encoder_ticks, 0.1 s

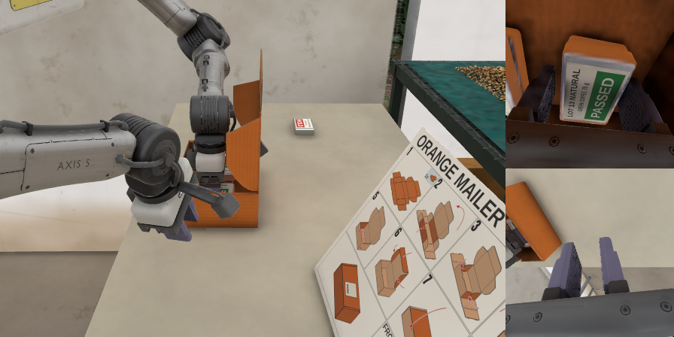R joints 46 64 -86 124 58 -47 72, 355 -217 140, 13 42 -90, -13 -89 -44, 24. L joints 42 25 -89 103 43 -81 87, 347 57 38, 0 0 -100, 11 -99 0, 70. Torso joints 486. Base. Camera 527 -798 539, -10 88 -46, 99 11 1
2572,2771,1073,3453,2712,1517,2865,24,2524,2338,1038,3216,2539,1121,3034,70,486,0,0,2048

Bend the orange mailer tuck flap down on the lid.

2572,2770,1073,3452,2712,1517,2865,24,2536,2343,1037,3241,2549,1105,3046,70,487,0,0,2048
